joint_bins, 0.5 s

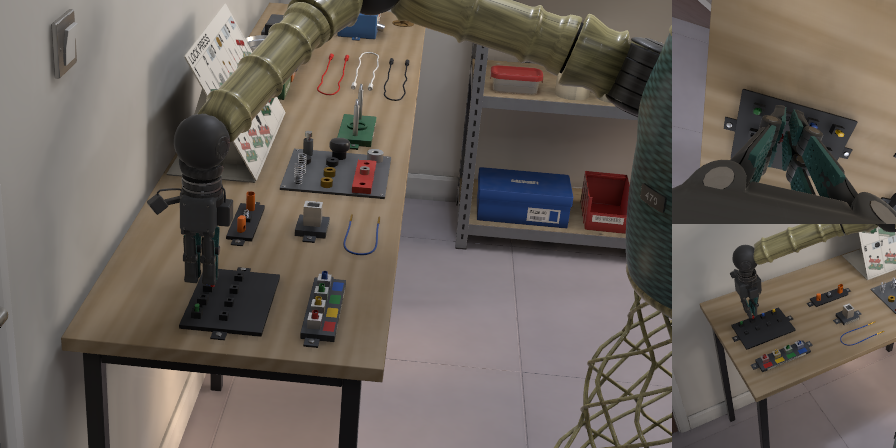R joints 109 36 52 82 110 67 -115, 873 -269 70, 0 -1 -100, -48 -88 0, 8. Torso joints 606. Base. Camera 1312 1313 962, -35 -83 -44, -93 37 5

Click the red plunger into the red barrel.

142 128 124 179 117 118 175 13 128 128 128 128
